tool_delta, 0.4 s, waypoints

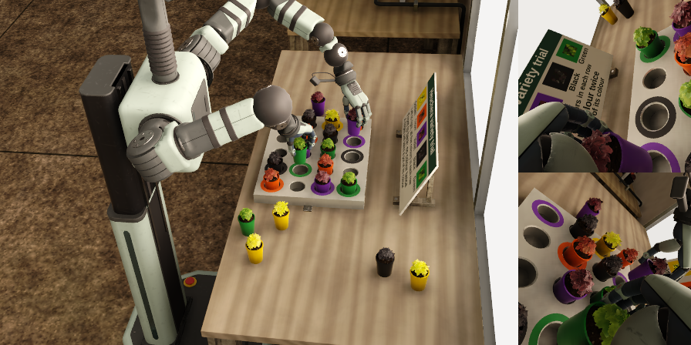R 18 1257 1571, 0 100 0, 65 0 76, 38, tips 13 14 104, 18 65 106, 3 65 105, -11 59 102. L 187 1256 1688, 0 100 0, -58 0 82, 38, tips 12 -13 105, 18 -63 105, 4 -64 106, -10 -58 102. Base. Camera 1370, -5 65 76, 100 8 0

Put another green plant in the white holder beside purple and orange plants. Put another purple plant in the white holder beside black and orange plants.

R499500550500500500485t500509499i500495499m499496499r500500500 L500500549500500500485t500490499i500506499m500504499r500500500
